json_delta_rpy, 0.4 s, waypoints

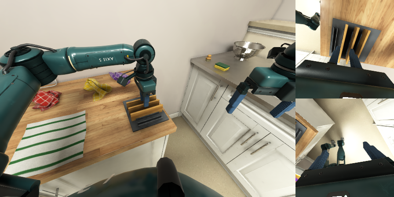R 361 -256 348, 0 -1 -100, 1 -100 1, 110. L 453 75 255, 0 1 -100, 87 50 0, 30. Base. Head 8 42. Camera 112 12 583, 73 10 -67, 14 -99 0

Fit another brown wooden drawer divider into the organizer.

{"right": {"position": {"x": -0.1, "y": 0.2, "z": 0.1}}, "left": {"position": {"x": -2.0, "y": -15.2, "z": -9.9}, "rotation": {"roll": -0.3, "pitch": -0.2, "yaw": 0.0}}, "head": {"pan": 0.1, "tilt": -0.1}}
